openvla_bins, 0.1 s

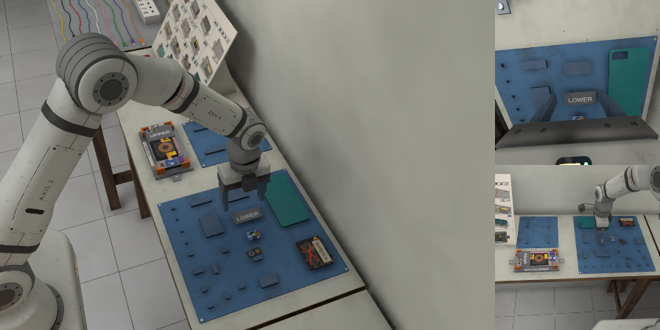R -11 84 1211, -3 70 71, 93 -25 28, 81. Camera 965, 2 -70 -71

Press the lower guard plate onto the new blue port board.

129 131 129 128 128 128 187
